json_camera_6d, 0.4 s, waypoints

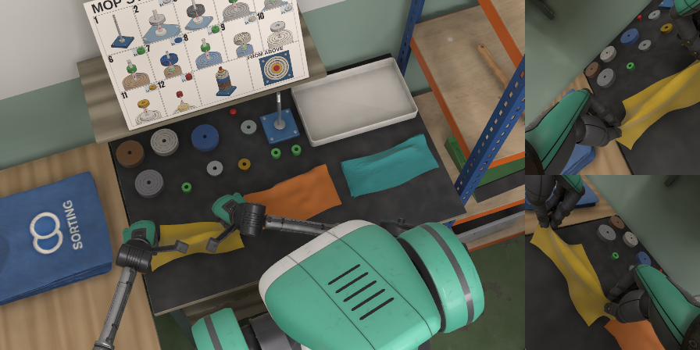R -86 127 1712, 6 47 88, -61 -68 41, 0, tips 13 38 125, 16 54 126, 3 51 126, -12 47 122, -27 49 109. L -267 178 1698, 6 47 88, 18 86 -47, 0, tips 14 -37 126, 20 -50 125, 4 -49 125, -13 -47 122, -28 -49 109. Base. Camera 1709, -4 -41 -91
{"right": {"position": [-0.086, 0.127, 1.712], "rotation": [-0.787, 0.563, -0.253, -0.615, -0.676, 0.406], "gripper": 0.000, "thumb": [0.013, 0.038, 0.125], "index": [0.016, 0.054, 0.126], "middle": [0.003, 0.051, 0.126], "ring": [-0.012, 0.047, 0.122], "little": [-0.027, 0.049, 0.109]}, "left": {"position": [-0.267, 0.178, 1.698], "rotation": [0.983, -0.181, 0.033, 0.176, 0.864, -0.471], "gripper": 0.000, "thumb": [0.014, -0.037, 0.126], "index": [0.020, -0.050, 0.125], "middle": [0.004, -0.049, 0.125], "ring": [-0.013, -0.047, 0.122], "little": [-0.028, -0.049, 0.109]}, "base": [0.000, 0.000, 0.000]}

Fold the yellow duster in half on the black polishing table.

{"right": {"position": [-0.082, 0.133, 1.691], "rotation": [-0.798, 0.544, -0.262, -0.599, -0.658, 0.456], "gripper": 0.000, "thumb": [0.017, 0.062, 0.115], "index": [0.019, 0.037, 0.119], "middle": [0.004, 0.045, 0.123], "ring": [-0.012, 0.046, 0.122], "little": [-0.027, 0.049, 0.109]}, "left": {"position": [-0.262, 0.187, 1.675], "rotation": [0.983, -0.181, 0.021, 0.165, 0.839, -0.518], "gripper": 0.000, "thumb": [0.017, -0.063, 0.116], "index": [0.019, -0.038, 0.121], "middle": [0.004, -0.045, 0.123], "ring": [-0.013, -0.047, 0.122], "little": [-0.028, -0.049, 0.109]}, "base": [0.000, 0.000, 0.000]}
